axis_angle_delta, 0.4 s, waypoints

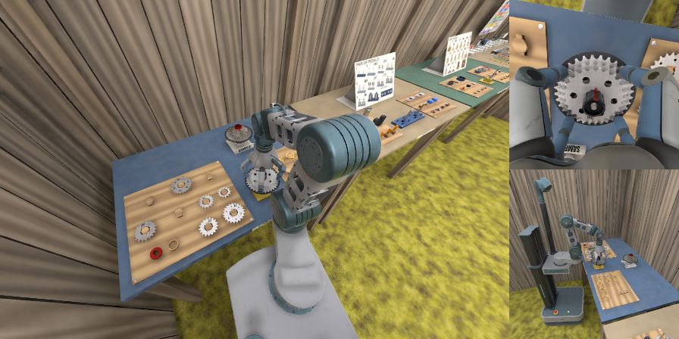R 438 -27 94, 0 0 -100, 41 91 0, 114, tips 0 -67 158, 67 0 158, 0 66 158, -66 0 158. Base. Camera 14 140 673, 62 -19 -76, -30 -95 0

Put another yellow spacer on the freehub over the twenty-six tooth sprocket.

position: 0.0 0.0 0.8; rotation: 0.60 -0.78 -0.19 0.3; gripper: 10.4; thumb: 0.0 1.0 0.0; index: -0.9 0.0 0.0; middle: 0.0 -0.9 0.0; ring: 0.9 0.0 0.0
base: 0.0 0.0 0.0
